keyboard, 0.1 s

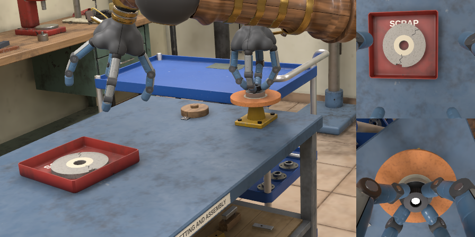R 193 468 1701, 0 100 0, -37 0 -93, 33, tips 0 -26 178, 26 0 178, 0 27 178, -26 0 178. L -202 371 1424, -32 93 16, -5 -18 98, 169, tips 0 94 179, 95 0 179, 0 -94 179, -94 0 179. Camera 585, -2 31 95, 100 8 0

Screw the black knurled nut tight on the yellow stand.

R> e10 x15
